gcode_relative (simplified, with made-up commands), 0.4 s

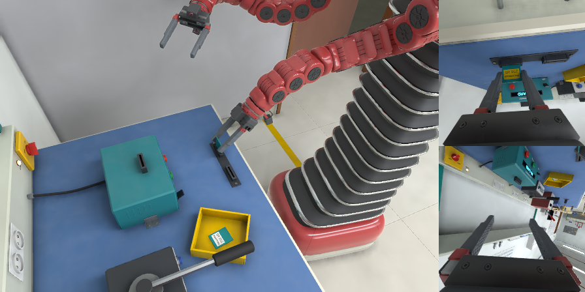R 673 -37 302, 52 80 -29, -86 50 -14, 80. L 586 104 43, 70 13 -71, -19 98 0, 41. Camera 713 752 758, -13 -66 -74, -98 19 0

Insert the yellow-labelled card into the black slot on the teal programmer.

T2 G91 G1 X1.0 Y-0.3 Z30.0 A0.0 B0.0 C0.0 S30.9
